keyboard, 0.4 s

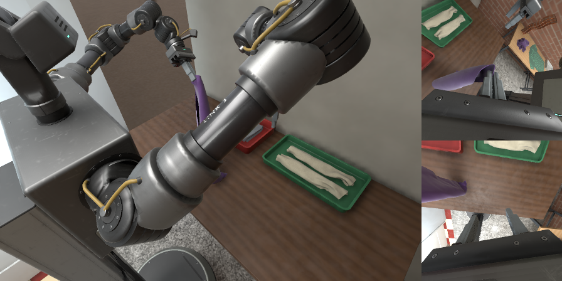R 124 454 556, 0 100 0, 89 0 -46, 60. L -100 397 769, 44 65 -62, -44 -44 -78, 2. Base. Camera 1755, -6 68 73, 100 9 0

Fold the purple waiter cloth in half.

L> x2
